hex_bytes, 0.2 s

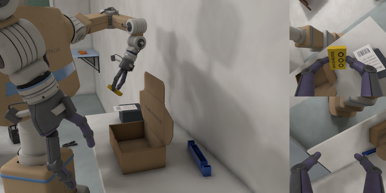R -126 257 439, 30 93 19, 15 -25 96, 89, tips 0 -53 146, 0 53 147. L -138 308 1158, -43 88 -23, 19 33 93, 38, tips 0 27 145, 0 -28 146. Base. Camera 509, 0 29 96, 100 1 0

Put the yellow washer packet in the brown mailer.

80080080080080080049A80080080080080080088D70187F79B8BF6D6CF5800800800800800800800800800
